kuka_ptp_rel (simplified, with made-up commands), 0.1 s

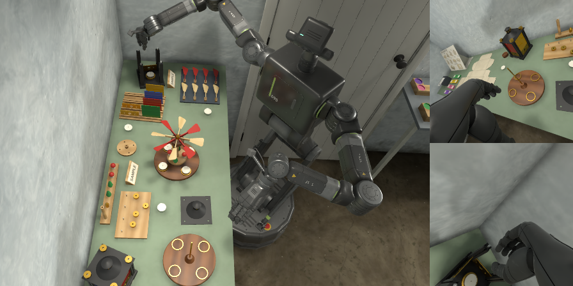R joints 40 108 -63 89 66 -70 98, 221 -756 218, 0 0 -100, -21 -98 0, 18, tips 15 30 125, 21 63 126, 4 63 125, -12 64 122, -27 66 110. L joints 86 53 -78 116 59 -81 62, 484 203 287, 0 0 -100, -100 0 0, 96, tips 15 12 123, 21 -106 124, 4 -106 125, -13 -107 122, -28 -104 102. Torso joints 363. Base. Camera 1057 492 1521, -45 -37 -81, -73 67 10

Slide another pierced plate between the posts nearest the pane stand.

R: PTP_REL {A1 0.16, A2 0.62, A3 -0.47, A4 0.93, A5 -0.10, A6 2.42, A7 -2.62}
